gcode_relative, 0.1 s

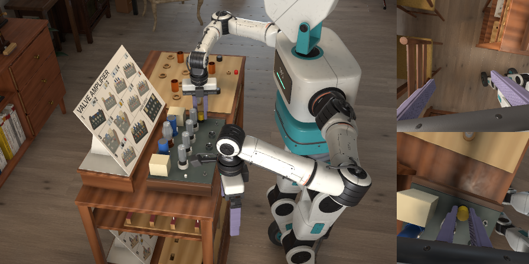R 405 -188 87, 0 0 -100, -99 12 0, 25. L 400 441 248, 0 0 -100, 0 -100 0, 128. Base. Camera 546 1246 1233, -7 -76 -65, -99 12 -4

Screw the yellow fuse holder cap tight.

T1 G91 G1 X0.0 Y0.0 Z0.0 A0.0 B0.0 C0.0 S0.0
